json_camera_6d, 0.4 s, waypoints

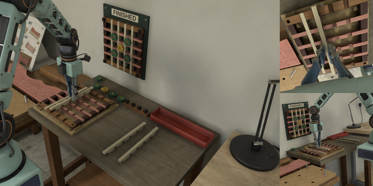R -300 12 1178, -5 84 54, 78 38 -51, 11. Base. Camera 725, 5 -84 -55
{"arm": {"position": [-0.300, 0.012, 1.178], "rotation": [0.628, -0.395, 0.670, 0.776, 0.377, -0.506], "gripper": 0.011}, "base": [0.000, 0.000, 0.000]}

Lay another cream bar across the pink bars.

{"arm": {"position": [-0.301, 0.019, 1.183], "rotation": [0.628, -0.396, 0.670, 0.776, 0.377, -0.506], "gripper": 0.006}, "base": [0.000, 0.000, 0.000]}
